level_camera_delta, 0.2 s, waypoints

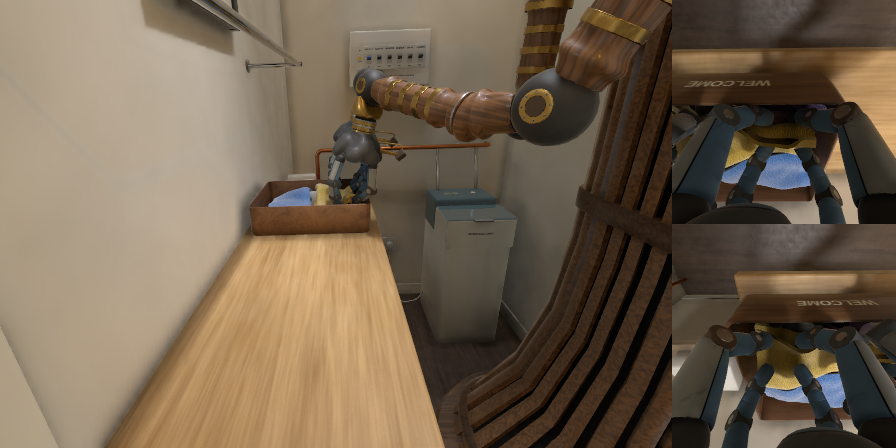R 22 256 1003, -24 97 0, -70 -17 -70, 47, tips 0 -34 179, 34 0 178, 0 33 178, -33 0 178. L 20 269 868, -24 97 1, 67 17 -72, 46, tips 0 33 179, 32 0 179, 0 -32 179, -33 0 179. Base. Camera 1202, -1 36 93, 100 3 0

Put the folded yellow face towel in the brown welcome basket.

R502500500500500495509t500495500i505500500m500506500r495500500 L502500499500500495509t500506500i508500500m500494500r494500500 B500500500
